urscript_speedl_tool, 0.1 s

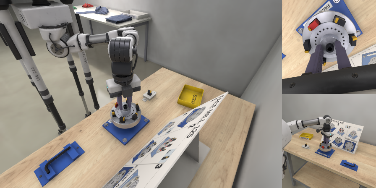R -54 389 394, 0 100 0, 91 0 42, 25. Base. Camera 1329, 1 64 77, 100 -2 0

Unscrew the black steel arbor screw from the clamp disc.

speedl(in_tool([0.002, -0.002, 0.007, 0.00, 0.00, 0.02]), a=5)
rq_move(254)
set_base([0.000, 0.000, 0.00])
